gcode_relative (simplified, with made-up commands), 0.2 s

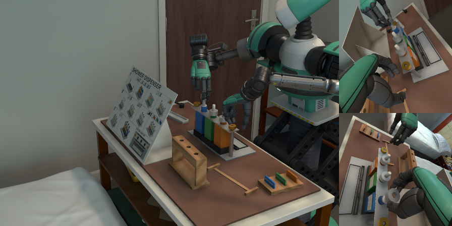R 429 -112 1019, 0 1 -100, 42 91 1, 25, tips 15 27 124, 23 68 126, 6 67 125, -10 43 56, -22 42 51. L 449 137 1001, -1 0 -100, -18 98 0, 42, tips 15 -18 124, 24 -75 125, 7 -75 125, -10 -40 66, -22 -39 59. Base. Camera 1271 1227 1627, -42 -82 -40, -89 46 -1

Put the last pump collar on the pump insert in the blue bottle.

T1 G91 G1 X0.9 Y-1.5 Z-11.0 A0.3 B0.3 C0.0 S10.1
T2 G91 G1 X0.0 Y0.0 Z0.0 A0.0 B0.0 C0.0 S41.9
